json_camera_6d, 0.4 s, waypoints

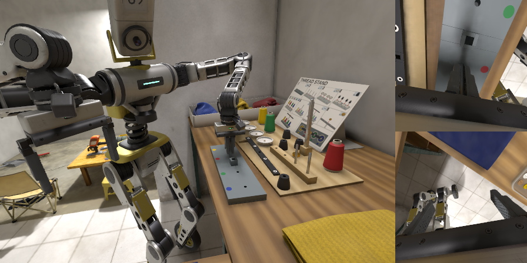R -216 70 353, 9 93 35, -61 33 -72, 110. L 133 77 756, 9 93 36, -99 11 -5, 7. Base. Camera 1208, -9 -93 -35
{"right": {"position": [-0.216, 0.070, 0.353], "rotation": [0.786, 0.151, -0.599, -0.611, 0.333, -0.718], "gripper": 0.110}, "left": {"position": [0.133, 0.077, 0.756], "rotation": [0.083, 0.351, -0.933, -0.993, 0.110, -0.047], "gripper": 0.007}, "base": [0.000, 0.000, 0.000]}

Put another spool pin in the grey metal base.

{"right": {"position": [-0.216, 0.070, 0.353], "rotation": [0.786, 0.151, -0.599, -0.611, 0.334, -0.718], "gripper": 0.110}, "left": {"position": [0.134, 0.083, 0.758], "rotation": [0.083, 0.350, -0.933, -0.993, 0.111, -0.046], "gripper": 0.000}, "base": [0.000, 0.000, 0.000]}
